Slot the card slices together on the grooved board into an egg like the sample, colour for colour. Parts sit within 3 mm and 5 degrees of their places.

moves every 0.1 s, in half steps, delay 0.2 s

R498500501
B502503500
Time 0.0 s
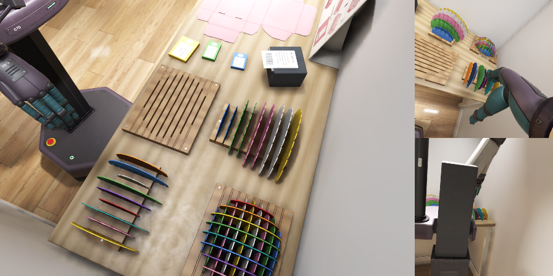C564 R417627332500600500582500443096t515488623i521606624m504606625r487607622l472604602e335520383

B507511500
B514522500
B521533500
B526542500
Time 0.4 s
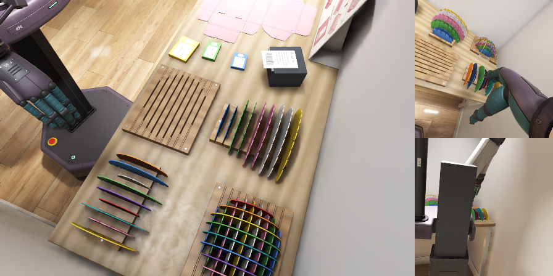C564 R421627333500600500582500443096t515488623i521606624m504606625r487607622l472604602e340520385

B530548500
B533553500
B535555499
B535554499
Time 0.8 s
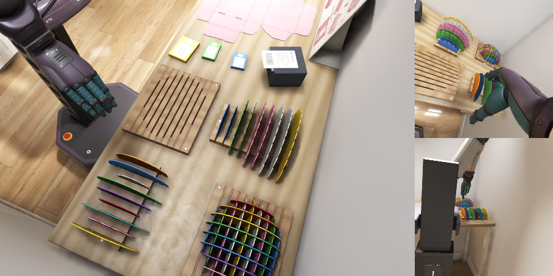C564 R443627343500600500582500443096t515488623i521606624m504606625r487607622l472604602e361520394

R501498502 B533551500
B529547500
B525540500
B520532500
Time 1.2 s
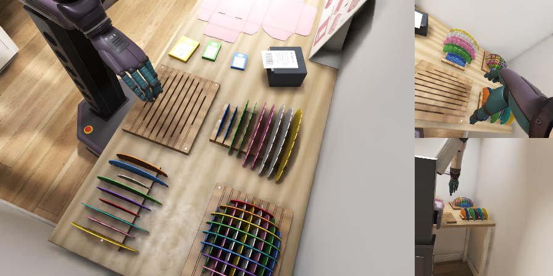C564 R468627353500600500582500443096t515488623i521606624m504606625r487607622l472604602e385520405

B514521500
B506510500
hold
hold
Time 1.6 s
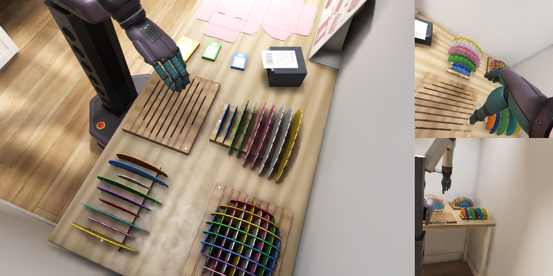C564 R479627358499600500582500443096t515488623i521606624m504606625r487607622l472604602e396520410

hold
hold
hold
hold
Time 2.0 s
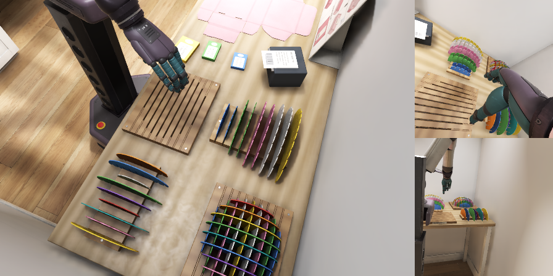C564 R478627358500600500582500443096t515488623i521606624m504606625r487607622l472604602e396520409

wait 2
Rr500497501
Ri501500500m501500500r500476499l501488505
Ri502500500m502500500r501442481l505457504
Rr502439455l507437481
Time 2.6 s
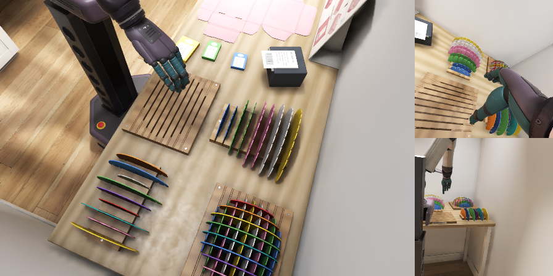C564 R478627358500600500582500443096t515488623i521606624m504606625r487605622l472604602e396520409

Ri502500500r502460450l506449455
Rl502476457
Rr501499488l500497475
Rl500500494
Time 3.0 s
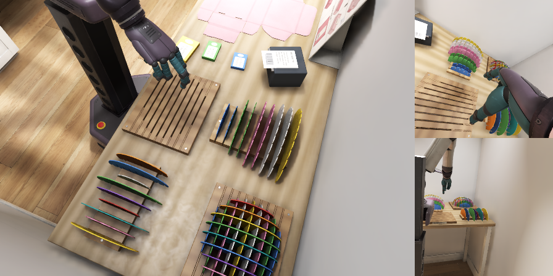C564 R478627358500600500582500443096t515488623i523605624m506606625r489540577l479538576e396520409

R507494501t500508501i500489501m500492500r501501495l501501496
R529480498t500512501i500485501m500488500
R558468493499496498500t500513501i500486500m500488500r500500496
R594468488497492495500t500512500i500489500m500488500
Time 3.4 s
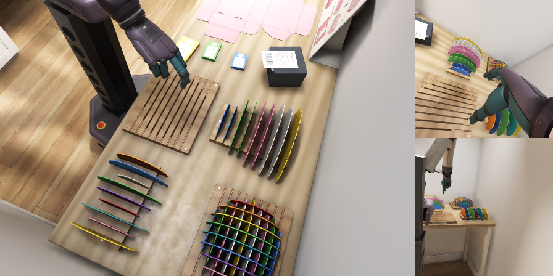C564 R479626358500600500582500443094t515492624i524599626m506602625r490540568l479539561e397520409

R615484485496486493500t500513500i500488500m500488500
R626512484494482489500t500513500i500487500m500488500
R619542485493480488500t500513500i500488500m501488500
R599578489493478488500t500511500i500488500m501488500
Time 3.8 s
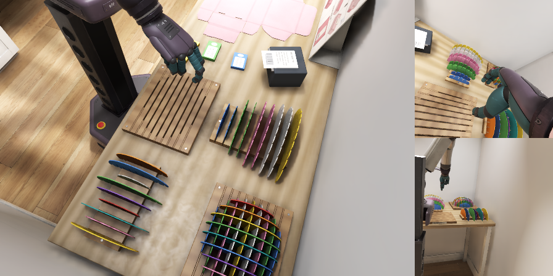C564 R494622356502600499585497447062t515508624i524583626m506587625r490540566l479539560e406522402

R573606492493478488500t500510500i500488500m500488500
R547624495494480489500t500509500i500488500m500488500
R529628498494484489500t500509500i500489500m500488500
R513614500t500510500i500494500m500489500
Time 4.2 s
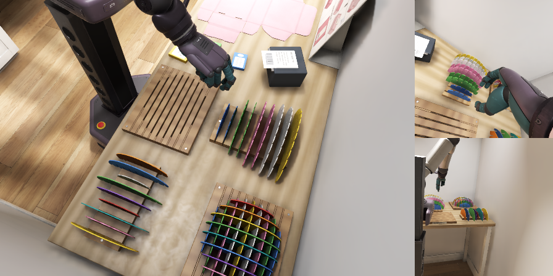C564 R510635353509600496590490458034t515521624i524568626m506572625r490540566l479539560e419530389

R504590503t500510500i500496500m500494500
R499554503t500504500m500496500
Rt500504500
Rt500503499i499498499m500497499l500500499
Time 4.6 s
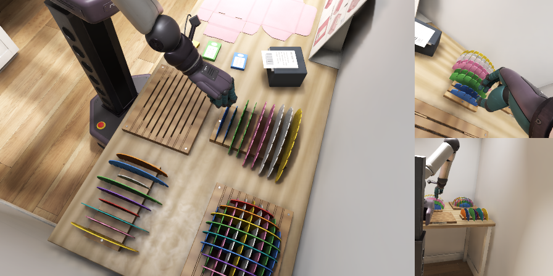C564 R513653353513599495592486464013t515532625i524559626m506560626r490540566l479539560e430537383

Rt500502500i500500499m500499500l500499500
hold
Ri500501500
hold
